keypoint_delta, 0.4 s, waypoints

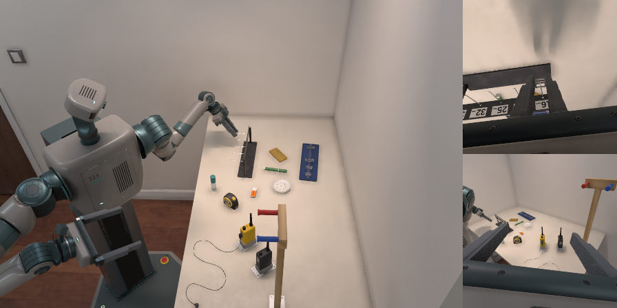R -363 976 761, 76 27 58, 55 20 -81, 128. L -43 1378 1698, 53 84 -7, 14 0 99, 21. Base. Camera 2249, -3 67 74, 100 4 0

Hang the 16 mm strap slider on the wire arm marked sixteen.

R500500500 L509506498499500494500500506 B500500500
